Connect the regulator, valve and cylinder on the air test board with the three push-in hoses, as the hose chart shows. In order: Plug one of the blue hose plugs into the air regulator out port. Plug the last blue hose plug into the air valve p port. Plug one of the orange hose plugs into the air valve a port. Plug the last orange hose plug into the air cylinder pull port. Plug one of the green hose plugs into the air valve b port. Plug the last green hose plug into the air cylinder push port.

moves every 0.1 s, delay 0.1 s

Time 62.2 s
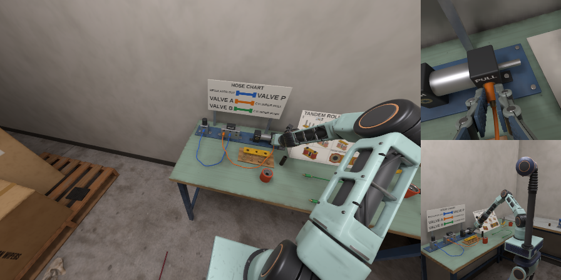C545 R608662404517574566597500475014e597547299 E514545

R501499499498500500500
R500499498499500500500
R500499497
hold
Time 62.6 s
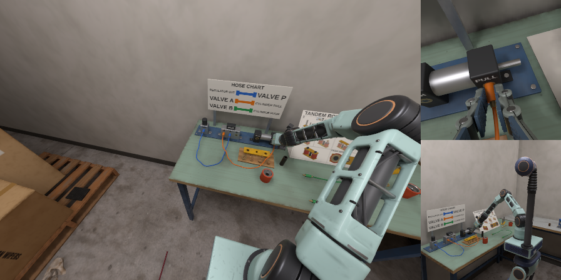C545 R608662403516575564597500475014e594545299 E514545

hold
hold
R501499498500500500504
hold
R501499499499500500510
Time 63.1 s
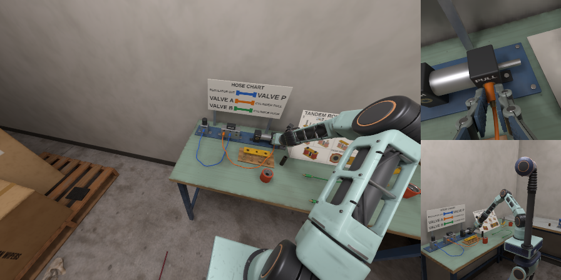C545 R608662403516575564597500476014e595545299 E514545

R501499500499500500508
R500500501500500500500
hold
R500500500500500500508
